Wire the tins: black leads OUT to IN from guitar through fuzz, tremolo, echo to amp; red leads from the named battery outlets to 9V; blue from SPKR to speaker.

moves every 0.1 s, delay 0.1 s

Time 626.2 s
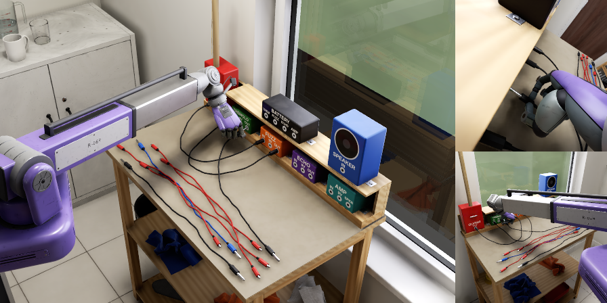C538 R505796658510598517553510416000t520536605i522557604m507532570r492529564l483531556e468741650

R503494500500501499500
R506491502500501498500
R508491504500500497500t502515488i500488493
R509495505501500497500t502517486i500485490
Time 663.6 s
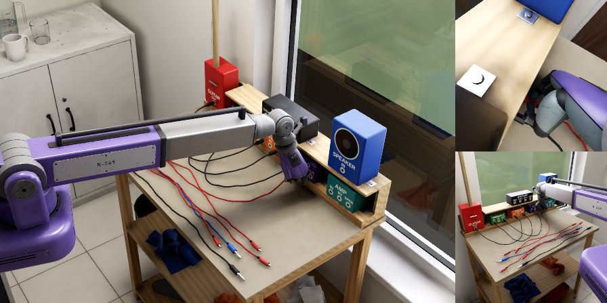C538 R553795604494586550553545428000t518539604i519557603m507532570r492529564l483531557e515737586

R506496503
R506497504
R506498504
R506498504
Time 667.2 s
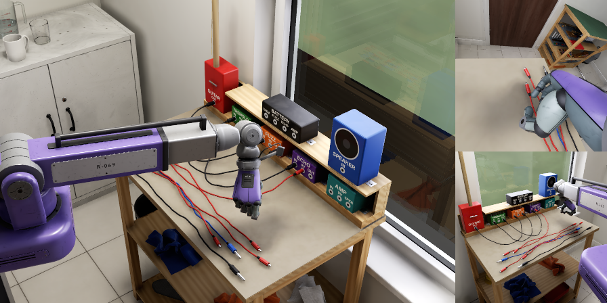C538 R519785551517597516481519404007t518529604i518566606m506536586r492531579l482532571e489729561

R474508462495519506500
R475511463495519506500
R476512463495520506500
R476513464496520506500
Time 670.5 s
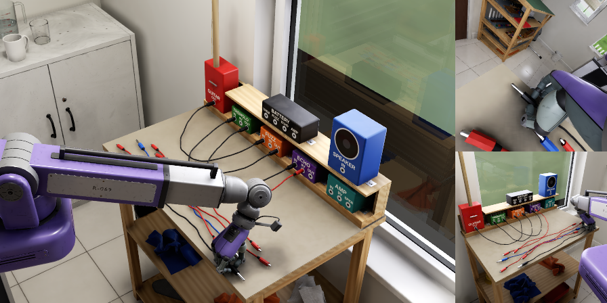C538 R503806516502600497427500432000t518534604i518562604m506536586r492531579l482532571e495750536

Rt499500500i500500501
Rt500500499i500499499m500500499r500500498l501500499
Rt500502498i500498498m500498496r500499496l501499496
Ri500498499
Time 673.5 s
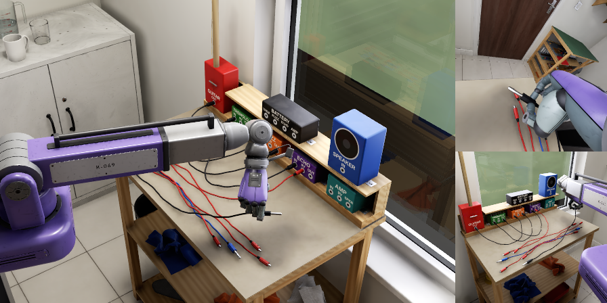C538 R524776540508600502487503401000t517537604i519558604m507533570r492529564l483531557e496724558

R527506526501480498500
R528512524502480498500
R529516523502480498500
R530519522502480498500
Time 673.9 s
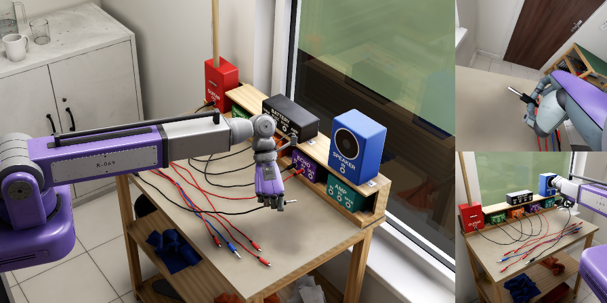C538 R535779551509599506515505401000t517537604i519558604m507533570r492529564l483531557e499726565

R530521521502479499500
R530522520502479499500
R529521519503481498500
R528520519503483498500
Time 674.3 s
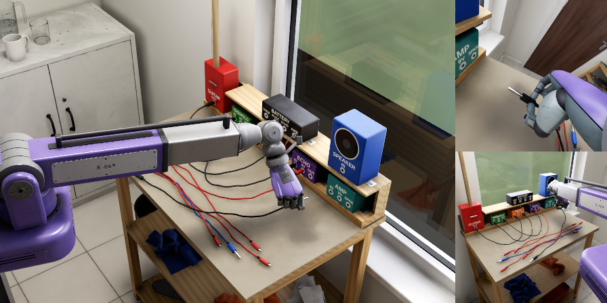C538 R548787560507599510543506410000t517537604i519558604m507533570r492529564l483531557e505732569

R525517516502486499500
R520514513501491499500
R512509507501496499500
R505504503
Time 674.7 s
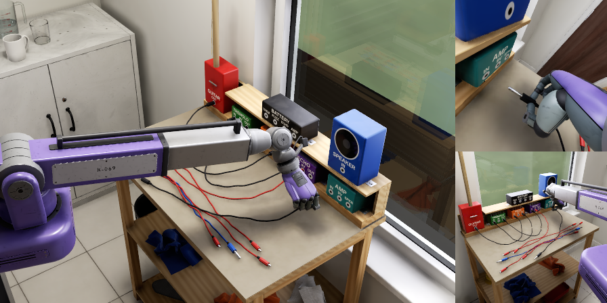C538 R557794567506599513558507419000t517537604i519558604m507533570r492529564l483531557e511739571

Rt505524482
hold
hold
hold
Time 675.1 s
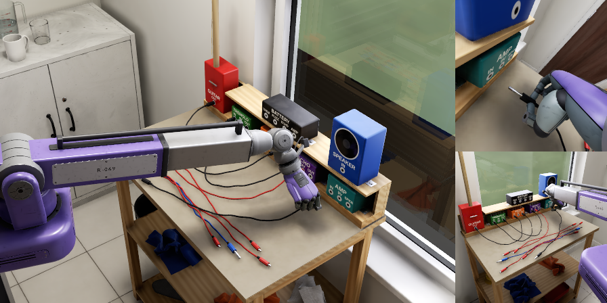C538 R558795567506599514558508419000t518537604i519558604m507533570r492529564l483531557e512740572

hold
R499498498
hold
hold
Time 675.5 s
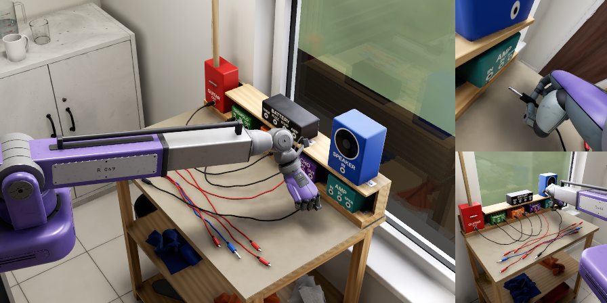C538 R558794567507599514558508419000t518537604i519558604m507533570r492529564l483531557e512740572

hold
hold
R503501502
R507502505
R510502507501501500500
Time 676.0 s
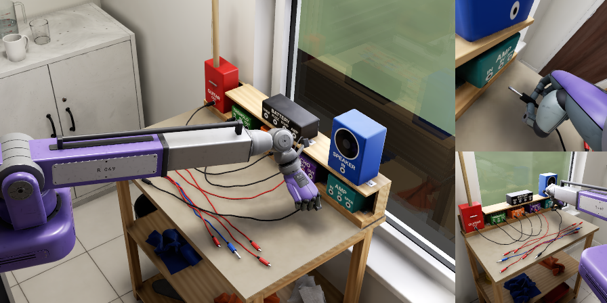C538 R558795567507599514558508419000t518537604i519558604m507533570r492529564l483531557e513740572

R511501508
R511501508
R509500506
R507499504
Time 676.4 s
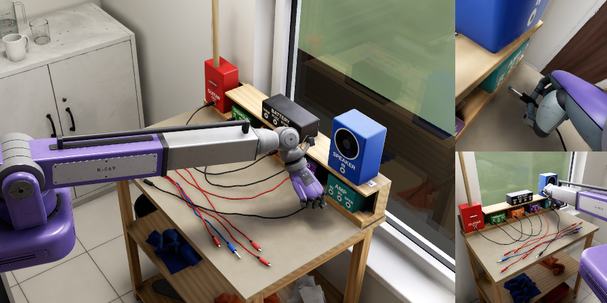C538 R563796571507599515557508418000t518537604i519558604m507533570r492529564l483531557e517741575

R505499503
R505498503
R506497504
R507496504501500499500t505524481i505479483
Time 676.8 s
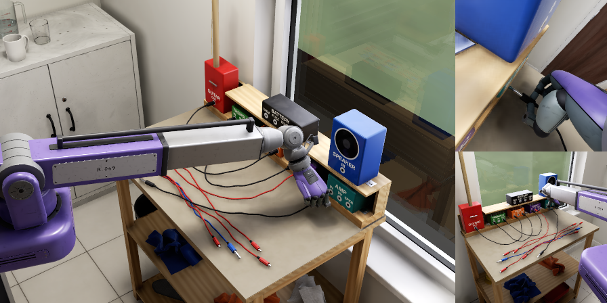C538 R566796573507599515557508418000t518537604i519558604m507533570r492529564l483531557e520741577

R507495505
R508496505501500498500
R509497506501501497500
R509499506501502498500
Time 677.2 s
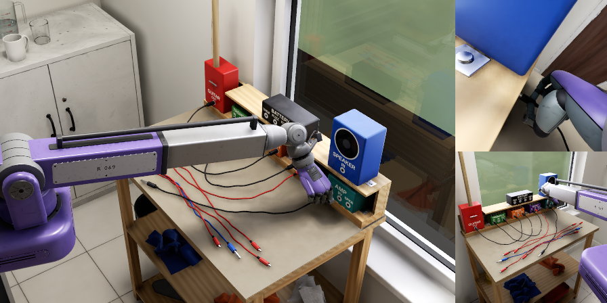C538 R569795575508598515557508419000t518537604i519558603m507533570r492529564l483531557e523740579

R508499506501503499500
R508499506501503500500
R508499506500503500500
R507499505
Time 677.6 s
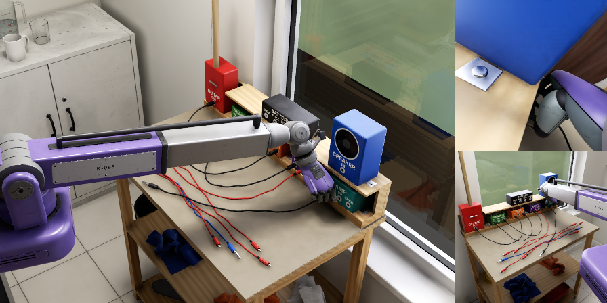C538 R572794577510598516555508417000t517537604i519558603m507533570r492529564l483531557e525740581

R506500504
R505500503
Rt505523482i505478482
hold
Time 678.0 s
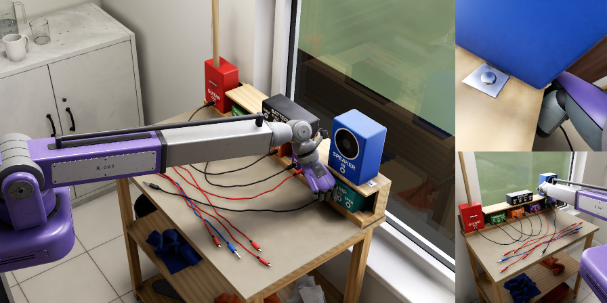C538 R573794578510598516553508416000t515537604i519558603m507533570r492529564l483531557e527740582

hold
R503500502t504513492i503488492r500500499
R502500501t501500500i499500500r499500500l499500500
Rt501499500i500501500r499500500l499500500
R501500500r500500499l501500500
R499501499t501499499i500500499r501500500l501500500
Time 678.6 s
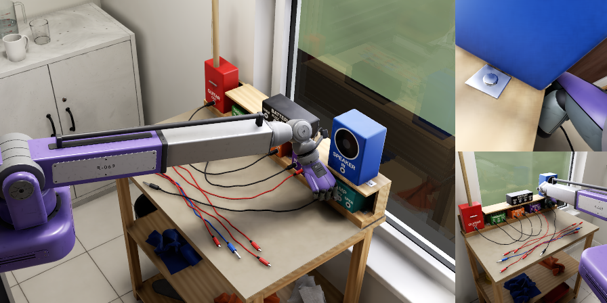C538 R573794578510598516553508416000t514536605i519560604m507533570r492529565l482531557e527740582

R497500497t501498500i500501500
R495498496t501495500i499504501m500500501r500500501l500500501
R494496495t502494500i499504501m500502505r499501506l500499505
R493493495m500502510l500501509
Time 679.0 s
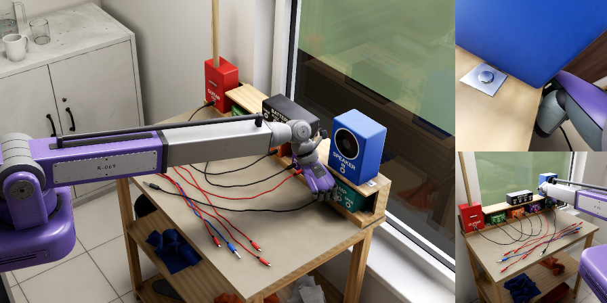C538 R572794577510598516553508416000t515532605i518563604m507533571r493529565l482531557e526740582

R491490494t502499499m500500510l500501506
R487486491500497500500t501500499i500501500m500502509r500500506l500502508
R482483490500494500500r500500505
R477487496499489500500m500503505r500500505l500501506
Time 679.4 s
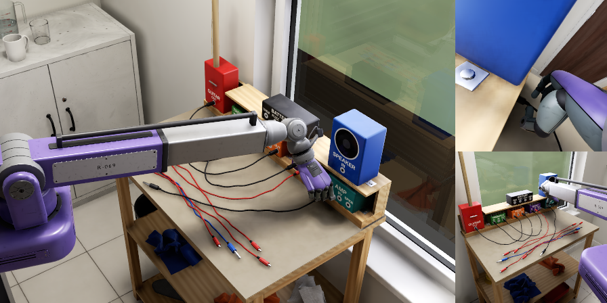C538 R568790575510598516555508417005t518530604i518565605m507534582r492530573l482531566e522737579

R473493503499485501500r499501502l500501502
R470499509499482501500r499501502l500501502
R469501512499481501500m499500502
R469502514499480500500
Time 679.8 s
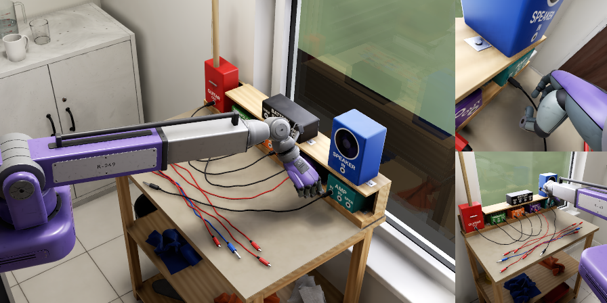C538 R557788577505599516572507431006t518530603i518566605m507536586r491531578l482532570e510734575

R469502515499480500500m500500501
R470502516499480500500
R470502517499480500500
R470503517499480500500
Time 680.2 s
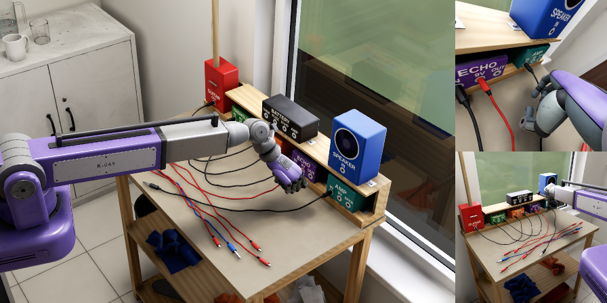C538 R544789583501599515589506454006t518530603i518566605m506536587r491531578l482533570e496735575

R470503516499480500500
R470503517499480500500
R470503517499480500500
R470503517499480500500
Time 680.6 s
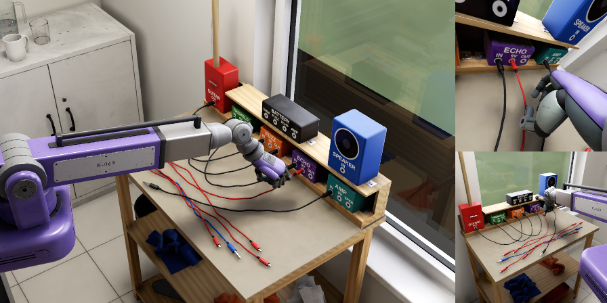C538 R532791590497599512598505480006t518530603i518566605m507536587r491531578l482533570e484736575

R470502517500480500500
R470502518500480500500
R471503517499480499500
R471503517499480499500
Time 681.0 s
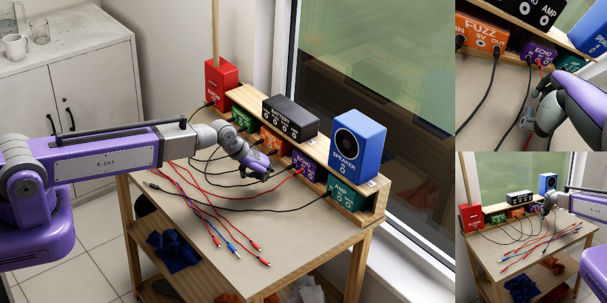C538 R520792598495599509600504509006t518530603i518566605m507536587r491531578l482533570e474737575

R470503517500480500500
R470503517500480500500
R470503518500480499500
R470503518500480499500
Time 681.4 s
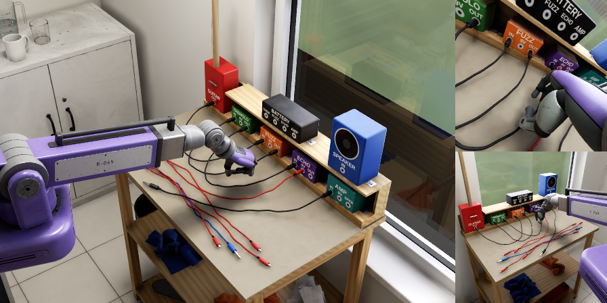C538 R508794605494600506593503536006t518530603i518566605m507536587r491531578l482533570e466739575

R470503517500480499500
R471503517500480500500
R471503518500480500500
R470502518500480499500
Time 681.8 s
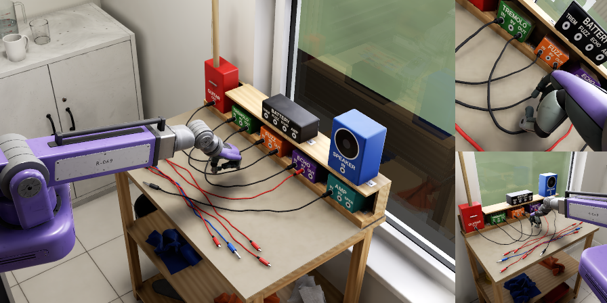C538 R496796613495600504579502561006t518530603i518566605m507536587r491531578l482533570e459740576

R469502518500480499500
R470503517500480499500
R471503517500480499500
R472503517500481500500
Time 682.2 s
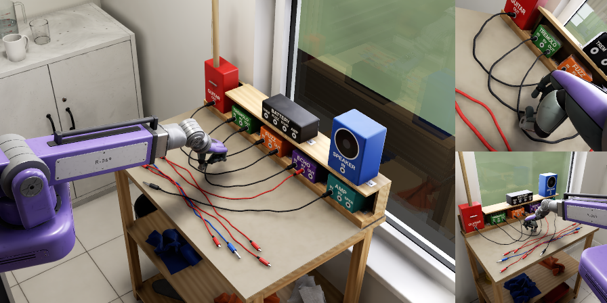C538 R483797620496600502559501581006t518530603i518566605m507536587r491531578l482533570e453741579

R473503515500483500500
R477502513501487500500
R482501509501491500500
R490500505
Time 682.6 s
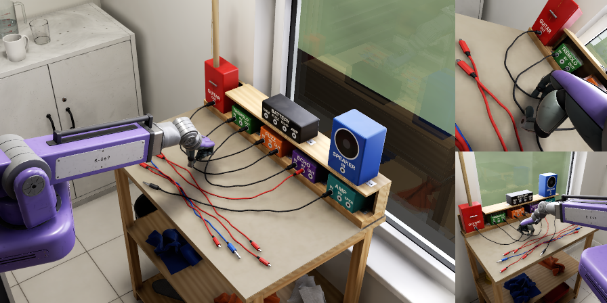C538 R473798626497600501540500592006t518530603i518566605m507536587r491531578l482533570e449742583

hold
hold
hold
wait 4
R500500499500499500500 B497498500
